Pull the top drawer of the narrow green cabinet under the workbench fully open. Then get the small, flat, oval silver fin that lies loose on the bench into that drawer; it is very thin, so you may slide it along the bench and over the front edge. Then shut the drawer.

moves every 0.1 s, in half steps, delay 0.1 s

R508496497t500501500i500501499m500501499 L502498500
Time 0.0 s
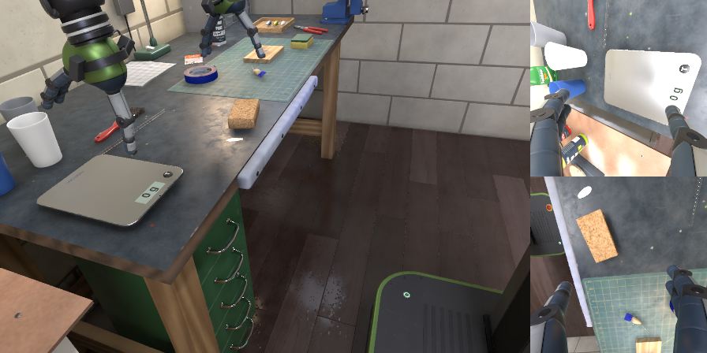C536 R474561464500600500407500536126t500425646i512574647m488574647e536474446 L423560376455588517582548468126t500575645i512426647m488426647e515498341

Rt500505500i500514493m500514493
Rt500519504i500521488m500521488
Rt500534506i500521487m500521487
Rt500534504i500517488m500517488
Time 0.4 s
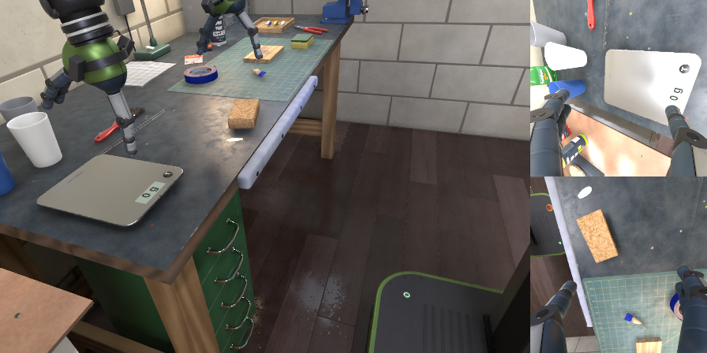C536 R474561464500600500407500536126t500442649i512591637m488591637e536474446 L423560377455588517582548468126t500575645i512426647m488426647e515497341

Rt500534500i500511492m500511492
Rt500533495i500507495m500507495
Rt500532492i500504497m500504497
Rt500531488
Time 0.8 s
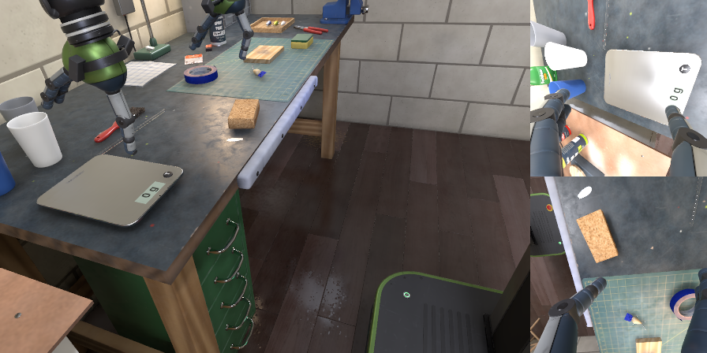C536 R474561464500600500407500536101t500484647i512603629m488603629e536474446 L423560377455588517582548468126t500575645i512426647m488426647e515497341

Rt500529485
Rt500526482
Rt500523479
Rt500516482
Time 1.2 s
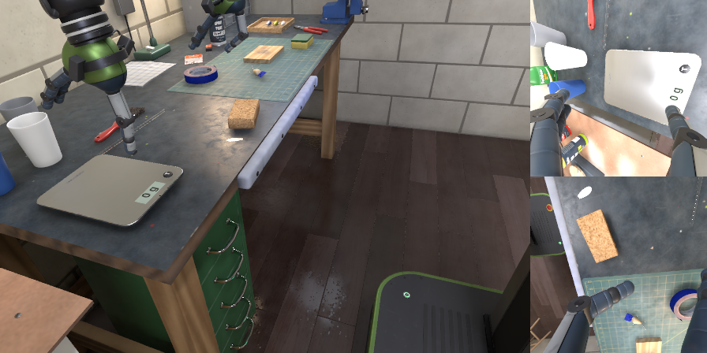C536 R474561464500600500407500536068t500518627i512603628m488603628e536474446 L423560377455588517582548468126t500575645i512426647m488426647e515497341

hold
hold
hold
R500508488501506506500 L524500501503500504500t500495500i500505500m500505500
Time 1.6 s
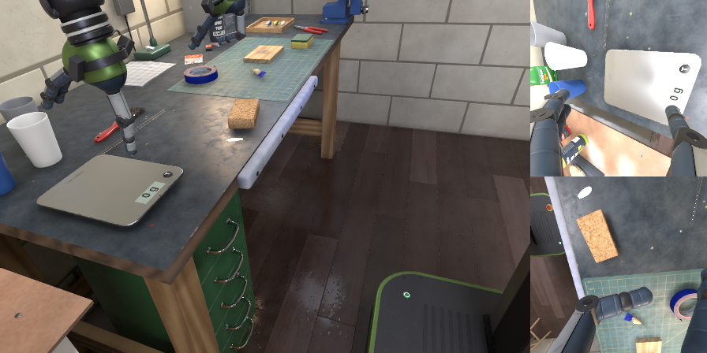C536 R474561464500600500407500536060t500527616i512603628m488603628e536474446 L423560377455588517582548468126t500575645i512426647m488426647e515497341

R493524475500512514500 L549502503503500510500t500488500i500512500m500512500
R486540457499520522500 L583506505506500515500t500488500i500512500m500512500
R482548446498526529500 L604504506507500519500t500489500i500511500m500511500
R484550440496530531500 L616506506509500521500t500489500i500511500m500511500
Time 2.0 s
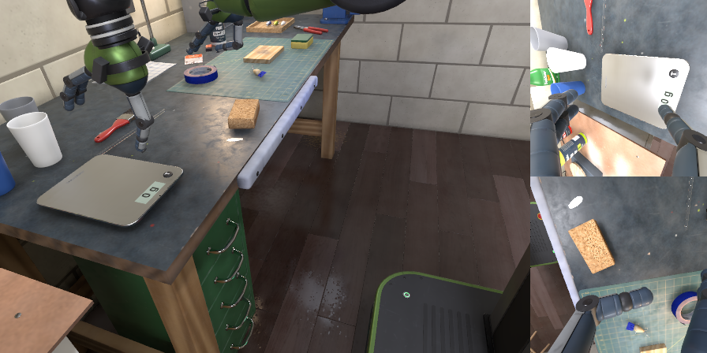C536 R471567458490599500411491545059t500527616i512603628m488603628e541484442 L434561378449584520578555470106t500562646i512439647m488439647e529508337

R485546435494532531500 L618506508509500523500t500489500i500511500m500511500
R489540433492532529500 L618508510509500523500t500489500i500511500m500511500
R495534432490534528500 L618510510509500523500t500489500i500511500m500511500
R501526433487534526500 L618510510509500523500t500489500i500511500m500511500
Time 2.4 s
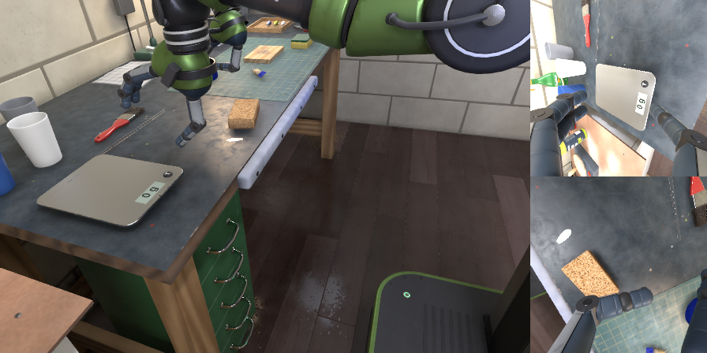C536 R468574447473596500424479562059t500527616i512603628m488603628e552497437 L454562379438575524570566473080t500549646i512452647m488452647e552519330

R509518432485534526500 L618510508509500523500t500489500i500511500m500511500
R515508431483534525500 L616508508509500523500t500489500i500512500m500512500
R523502430481534523500 L616510508509500521500t500488500i500512500m500512500
R527494432479532521500 L614518511509500523500t500488500i500512500m500512500
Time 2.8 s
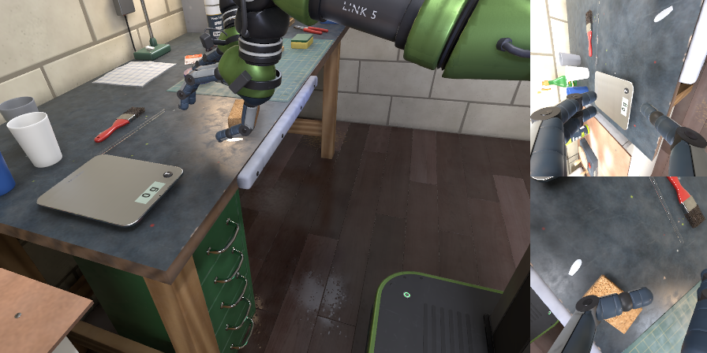C536 R470576435459591498443476578059t500527616i512603628m488603628e566508431 L474564381429565527560576477053t500536646i512466647m488466647e572522319

R533488431476532519500 L611530511509502523500t500496499i500503499m500503499
R537480432474532518500 L603548514509502523500t500486496i500511497m500511497
R543474432472530514500 L593564516509502519500t500497500i500502500m500502500
R549468431469530512500 L577582518508500515500t500487497i500510498m500510498
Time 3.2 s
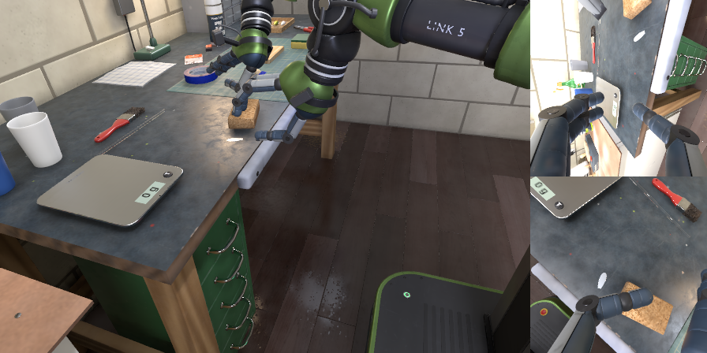C536 R476573423449586494461483591059t500527616i512603628m488603628e582516427 L492571384421553530549585481031t500524644i512475645m488475645e584521306

R553462432467528513500 L563592520506500513500t500502501i500500501m500500501
R559454433465528511500 L551600521506502511500t500493498i500505499m500505499
R560450437465524509500 L545600520506502511500t500505502i500498501m500498501
R555452446469520506500 L537588517505502509500
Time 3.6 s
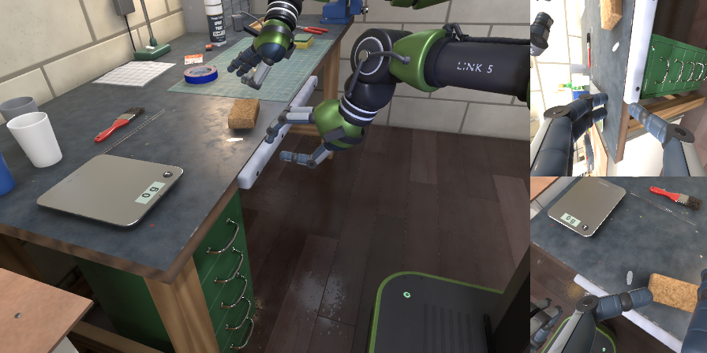C536 R485566411443581487478500598059t500527616i512603628m488603628e598521423 L501587387417546532543589484025t500520644i512478645m488478645e583521302

R547460457475516506500 L530570514503502508500i500498501m500498501
R529474474 L519542507
R514488488492504501500 L510520503
hold
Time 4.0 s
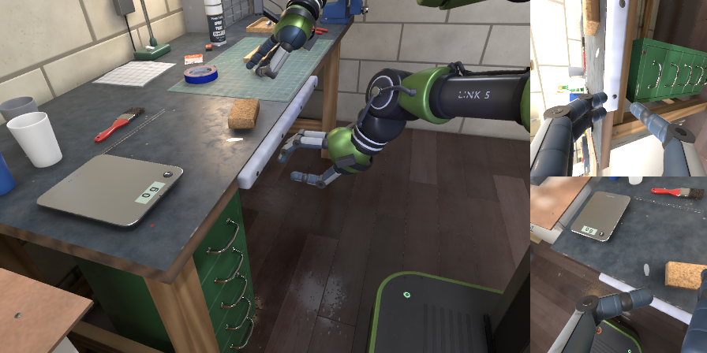C536 R491561406440578482485511598059t500527616i512603628m488603628e607522422 L505597389416542533539591484031t500525646i512476646m488476646e581521304

hold
hold
hold
hold
R504498499
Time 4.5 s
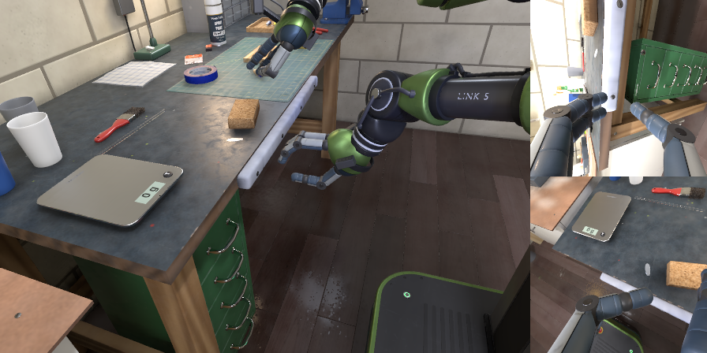C536 R491561406440578482485511598059t500527616i512603628m488603628e607522422 L505597389416542533539591484032t500525646i512476646m488476646e581521304

L502498500
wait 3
R502498498 L502502498
Re500508500 L502508498e500508500
Re500516500 L502514500e500516500
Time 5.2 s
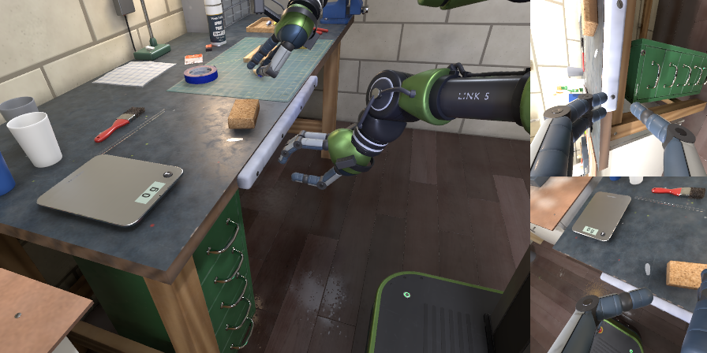C536 R491561406440578482485511598059t500527616i512603628m488603628e607522421 L505597389416543533540591484032t500525646i512476646m488476646e581521304

R502498500e500522500 L502518500e500522500
Re500526500 L502522500e500526500
Re498528500 L502526500e500530500
Re496534501 L502532500e500534500
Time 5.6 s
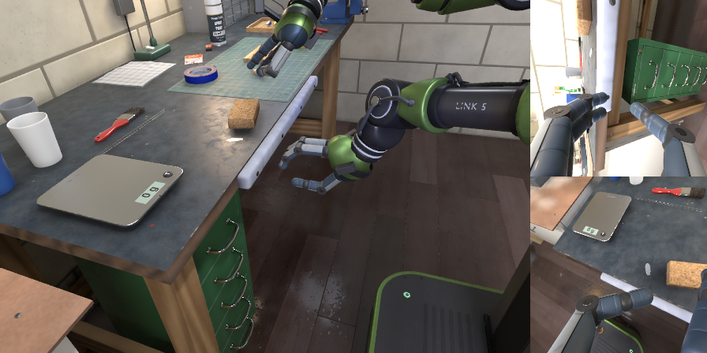C536 R491561406440578482485511598059t500527616i512603628m488603628e607526422 L505601389416543533540591484032t500525646i512476646m488476646e581525304

R502496500e496538501 L502536500e500538500
Re494542501 L502540500e500542500
Re492546501 L500544500e500546500
Re490548501 L500546500e500550500
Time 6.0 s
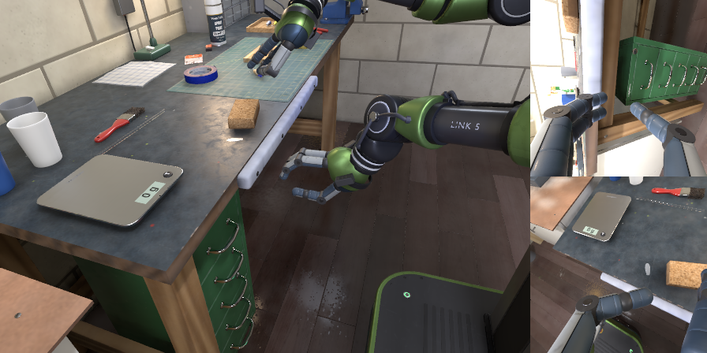C536 R491560406440578482485511598059t500527616i512603628m488603628e606533422 L505608389416542533540591484032t500525646i512476646m488476646e581532304

Re488550502 L500550500e500552500
Re488550502 L502552500e500552500
Re486550502 L502554500e498552502
Re484550502 L502554500e498552502
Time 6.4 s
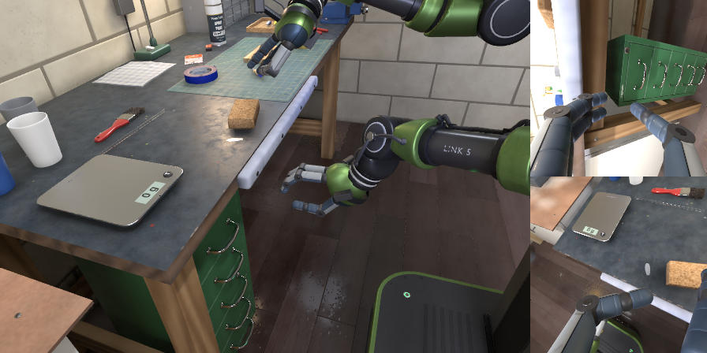C536 R491560406440578482485511598059t500527616i512603628m488603628e604542422 L505617389416543533540591484032t500525646i512476646m488476646e581541304

Re484550502 L502554500e498552502
Re482550502 L502554500e498552502
Re480548503 L502554500e498552502
Re480548503 L502554500e498552502
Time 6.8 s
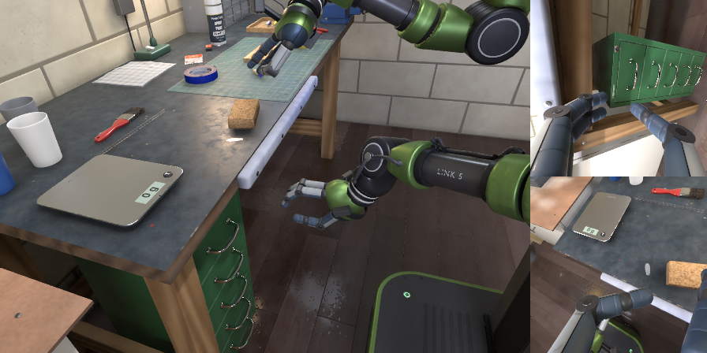C536 R491560406440578482485511598059t500527616i512603628m488603628e601551422 L505627389416542533539591484032t500525646i512476646m488476646e581550304

Re478548503 L502554498e498552502
Re476548503 L500552498e500552500
Re476548503 L500548498e500552500
Re474546504 L502544500e500552498
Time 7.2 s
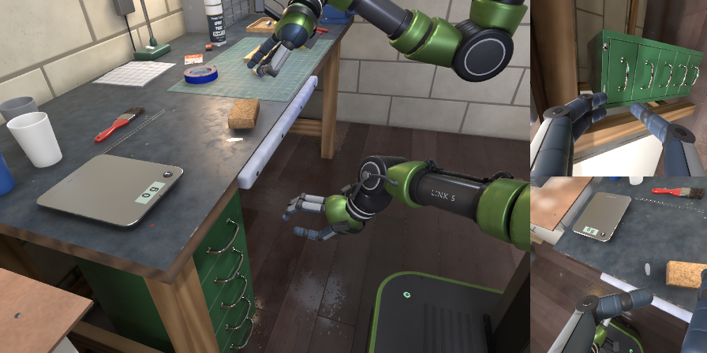C536 R491560406440578482485511598059t500527616i512603628m488603628e597559423 L505636389416542533539591484032t500525646i512476646m488476646e581559304

Re474546504 L502542500e502550498
R500500500e474544504 L502538500e502548498
Re476536503 L500534500e500542498
Re480530503 L502528500e500534500
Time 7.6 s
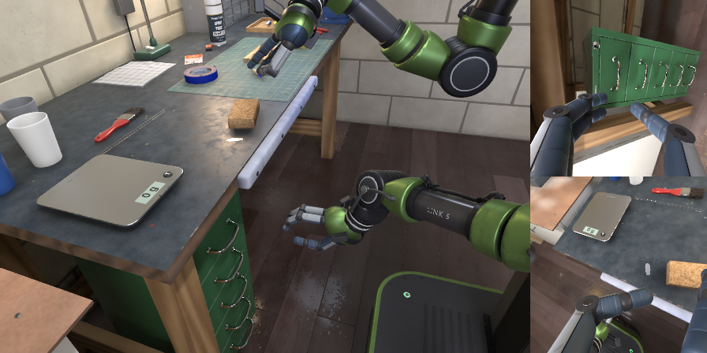C536 R491560406440578482485511598059t500527616i512603628m488603628e593567423 L505643389416543533540591484032t500525646i512476646m488476646e581568304

Re486522502 L502524500e500526500
Re490518501 L502520500e498520502
L502516500e498516502
Le498510502
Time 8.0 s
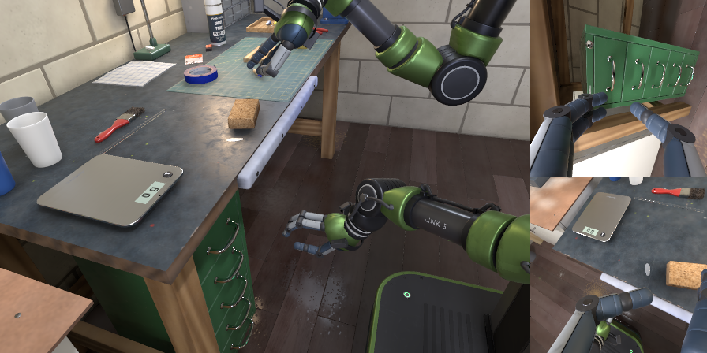C536 R491560406440578482485511598059t500527616i512603628m488603628e590570424 L505647389416543533540591484032t500525646i512476646m488476646e581572304

L500504500
hold
hold
L502500500
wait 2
L481506509
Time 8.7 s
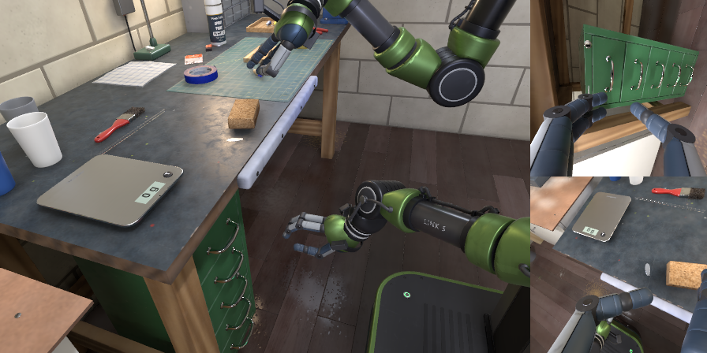C536 R491560406440578482485511598059t500527616i512603628m488603628e590570424 L505648389416543533540591484032t500525646i512476646m488476646e581572304

L458514518
L428522532
R502500500 L408532539
L395534547
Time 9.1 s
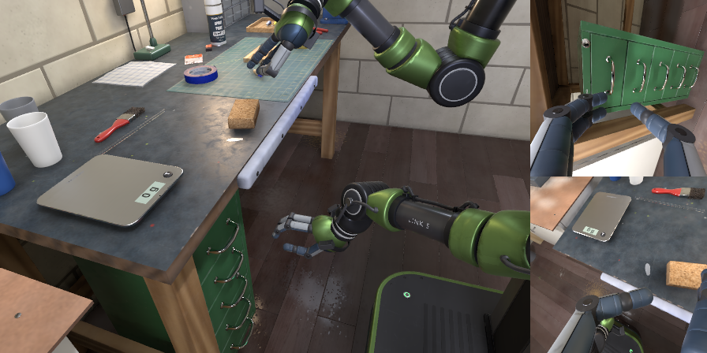C536 R491560406440578482485511598059t500527616i512603628m488603628e590570424 L495651394416542533539591485032t500525646i512476646m488476646e577573313

L393534547
L397534544
L406532539
L420532533
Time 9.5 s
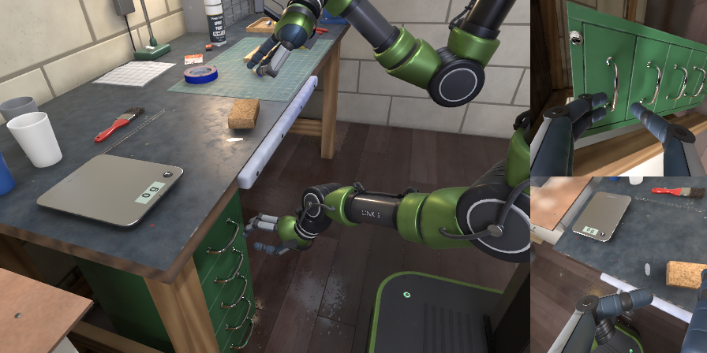C536 R491561406440578482485511598059t500527616i512603628m488603628e590570424 L476658402416542533539591484032t500525646i512476646m488476646e564572330

L433528527
L450522519
L463516513
L479510507
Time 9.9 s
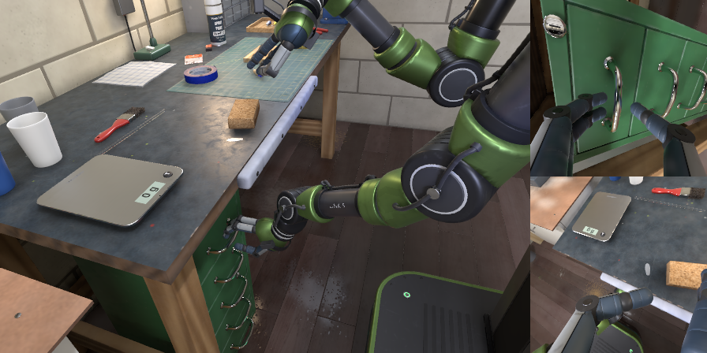C536 R491561406440578482485511598059t500527616i512603628m488603628e590570424 L466662406416542533539591484032t500525646i512476646m488476646e552568341

hold
hold
hold
hold
Lt500495500i500504500m500504500
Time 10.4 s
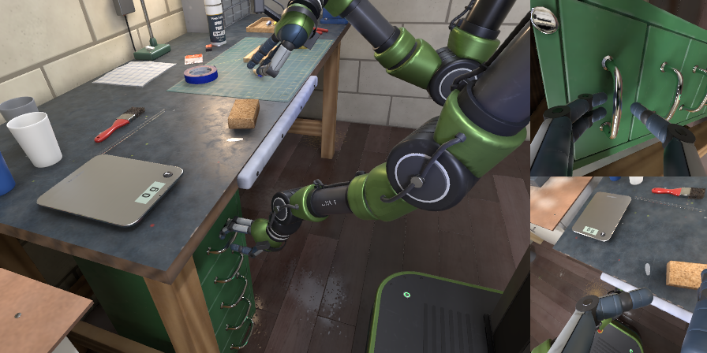C536 R491560406440578482485511598059t500527616i512603628m488603628e590570424 L465663406416542533539591484032t500525646i512476646m488476646e550567343

hold
Lt500495500i500504500m500504500
Lt500495500i500504500m500504500
Lt500495500i500504500m500504500
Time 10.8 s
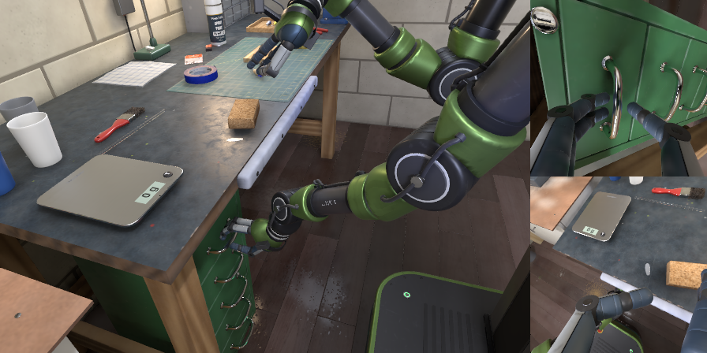C536 R491561406440578482485511598059t500527616i512603628m488603628e590570424 L465663406416543533540591484022t500519646i512480646m488480646e550567343

Lt500495500i500504500m500504500
Lt500495500i500504500m500504500
Lt500495500i500504500m500504500
Lt500495500i500504500m500504500
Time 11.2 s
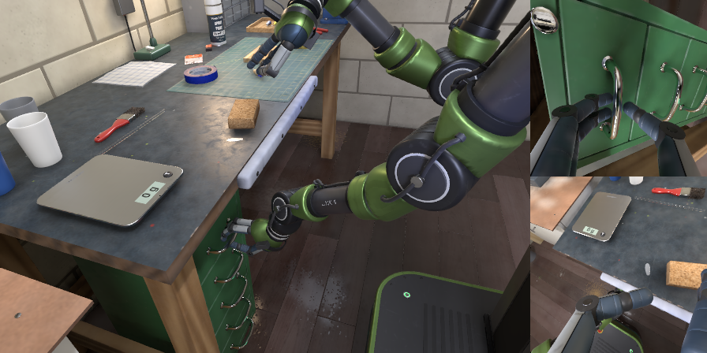C536 R491561406440578482485511598059t500527616i512603628m488603628e590570424 L465663406416543533540591484011t500513646i512485646m488485646e550567343

Lt500495500i500505500m500505500
Lt500495500i500505500m500505500
Lt500495500i500505500m500505500
Li500505500m500505500
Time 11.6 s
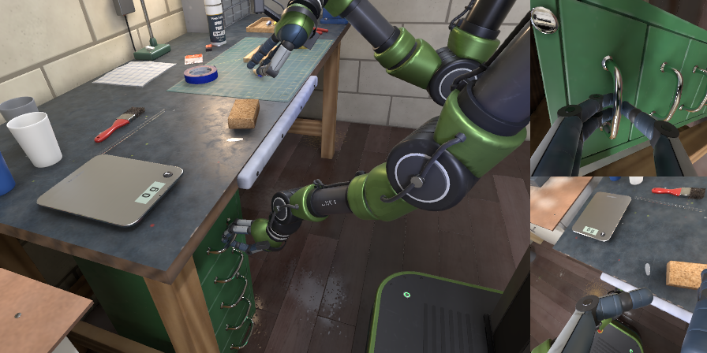C536 R491561406440578482485511598059t500527616i512603628m488603628e590570424 L465663406416543533540591484000t500507646i512490647m488490647e550567343

Li500505500m500505500
L506498497t500497498i500502499m500502499
L515498494t500486492i500510495m500510495
L538498485t500476485i500518490m500518490
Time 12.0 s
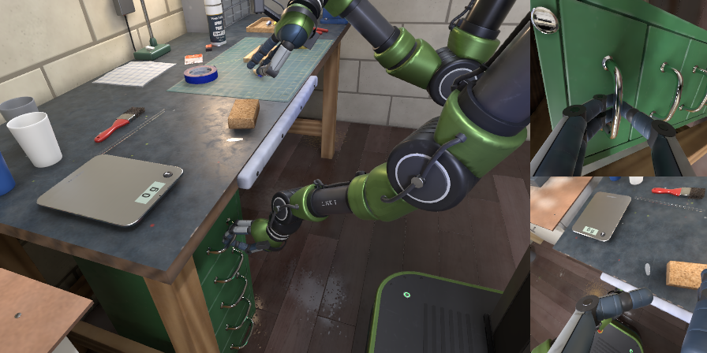C536 R491561406440578482485511598059t500527616i512603628m488603628e590570424 L465663406416542533540591484000t500504645i512494646m488494646e551567342

L571498472t500472481i500522487m500522487
L601498460t500474482i500521488m500521488
L621496453t500475484
L626494450
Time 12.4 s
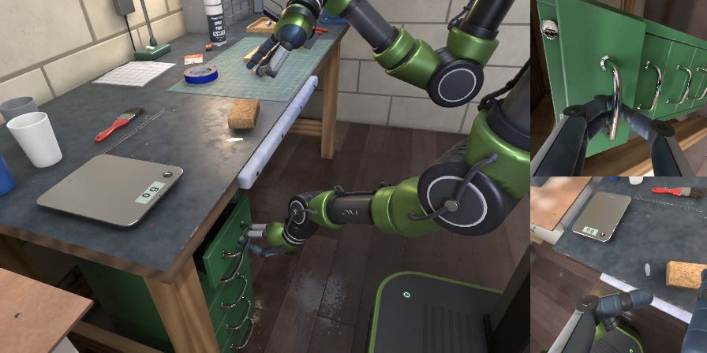C536 R491561406440578482485511598059t500527616i512603628m488603628e590570424 L479664401416543533540590484000t500501643i512497644m488497644e563572331

L628494450
L628494450m500518490
L626494450
L626494450t500476484
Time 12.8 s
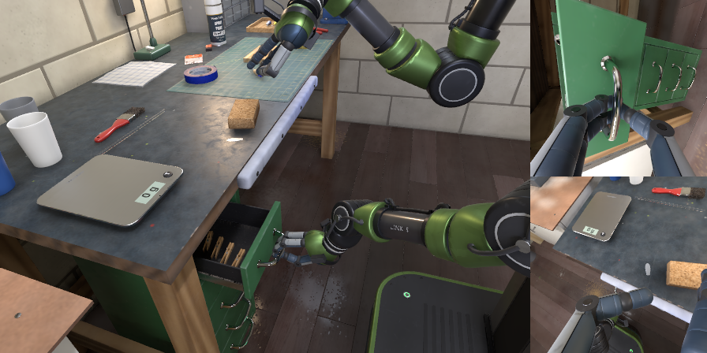C536 R491561406441578482485511598059t500527616i512603628m488603628e590570424 L501663392416543533540590484000t500501643i512497644m488497644e575573315

L626494450
L626494450i500518490
L627494452
L615494456
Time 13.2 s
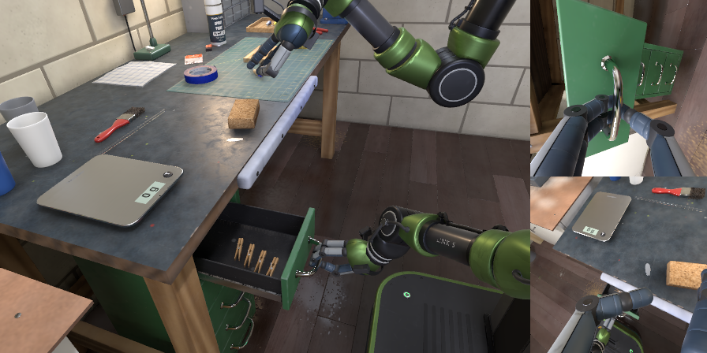C536 R491561406440578482485511598059t500527616i512603628m488603628e590570424 L522663384416543533540590484000t500501643i512497644m488497644e578572301

L598494462
L575494472
L554494481
L535494487500500500500
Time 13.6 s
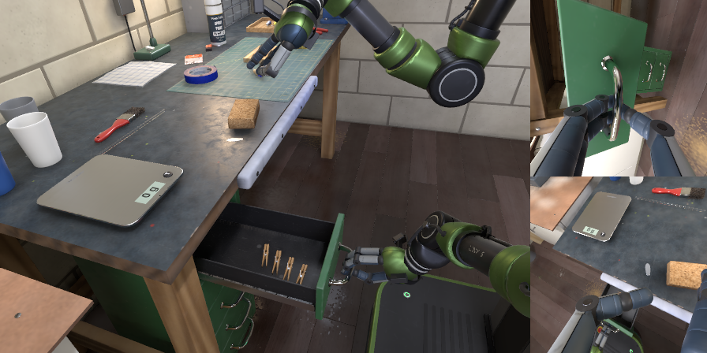C536 R491561406441578482485511598059t500527616i512603628m488603628e590570424 L537663378416542533539591485000t500501643i512497644m488497644e572571295

hold
Lt500475483
hold
hold
R495510493 Lt500487492i500510495m500510495
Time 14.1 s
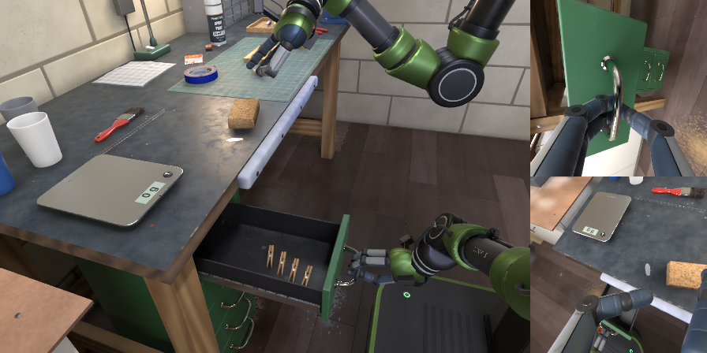C536 R491561406441578482485511598059t500527616i512603628m488603628e590570424 L538663378416542533539591485000t500501643i512497645m488497645e571570295

R486524488 Lt500500501i500501500m500501500
R473544479 Lt500501500i500499500m500499500
R466556474 L508496497t500502500i500497500m500497500
R460562471 Lt500502499i500497499m500497499
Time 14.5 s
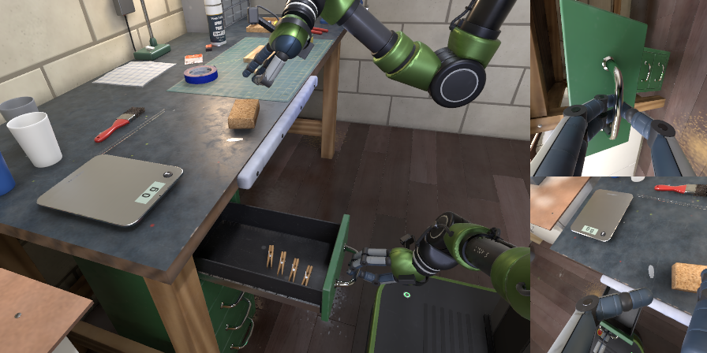C536 R487567403441578482485511598059t500527616i512603628m488603628e590570423 L538663378416542533539591485000t500506645i512494646m488494646e571570294

R457564469 Lt500508499i500492499m500492499
R457564469 Lt500517499i500483500m500483500
R459562469 Lt500519499i500481500m500481500
R464554475 Lt500511501i500489501m500489501
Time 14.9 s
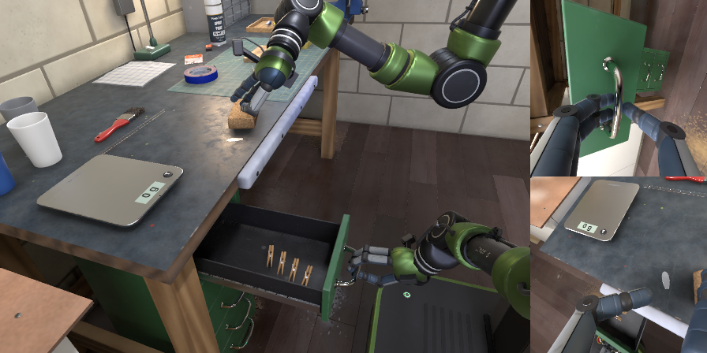C536 R479578397441579482485511598059t500527616i512603628m488603628e589570422 L539663378416542533539591485023t500520644i512480646m488480645e571570294

R471542480 Lt500503501i500498501m500497501
R482526486 Lm500502501
R493514493
hold
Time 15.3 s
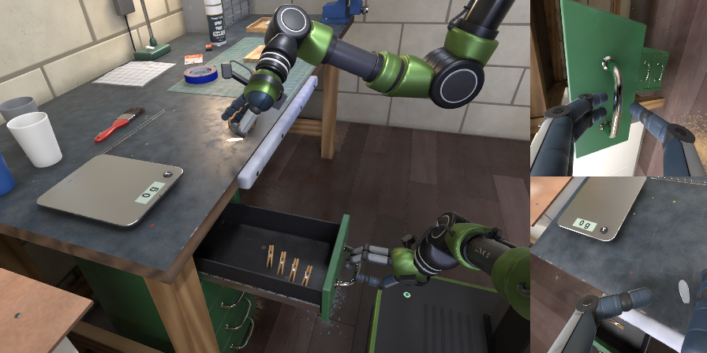C536 R475584394441578482485511598059t500527616i512603628m488603628e587570421 L539663377416542533539591485029t500523645i512477647m488477646e571570294

hold
R502500500
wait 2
R496512501
R492528499
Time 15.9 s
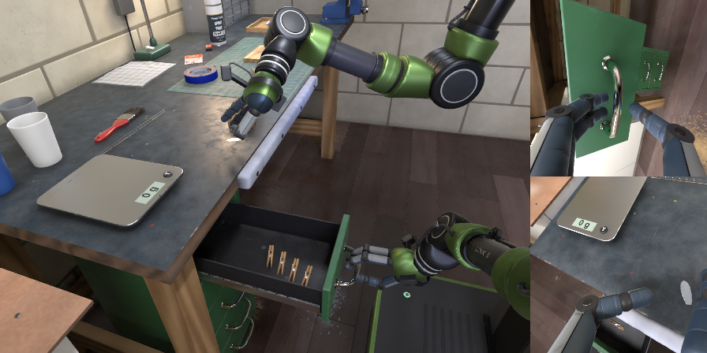C536 R475585394440578482485511598059t500527616i512603628m488603628e587570421 L539663377416542533539591485028t500523645i512478647m488478646e571570294

R490542499
R492546499
R496540501
R500530500
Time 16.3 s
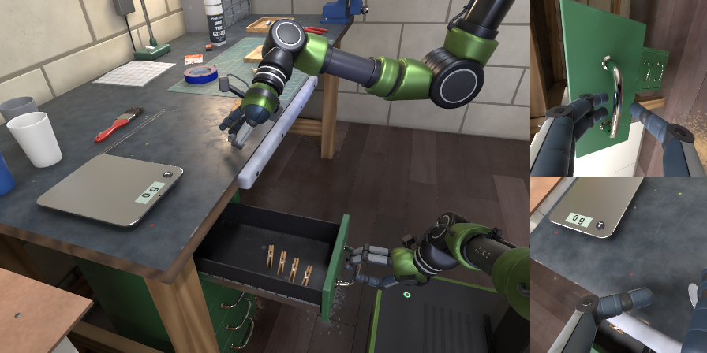C536 R473592394441578482485511598059t500527616i512603628m488603628e588570421 L539663377416542533539591484028t500523645i512478647m488478646e571570294

hold
hold
Rm500497503
Rm500495505
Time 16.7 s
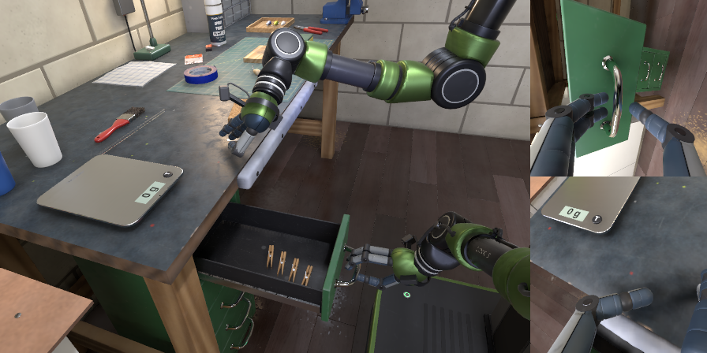C536 R473594394440578483484509598060t500527616i512603628m488605626e588570421 L539663377416542533539591485028t500523645i512478647m488478646e571570294

Rm500494506
Rm500492507 L504498499t500497500i500504500m500504500
R502504498m500495504 L512498496t500496500i500505500m500505500
R501502494m500499500 L521500493
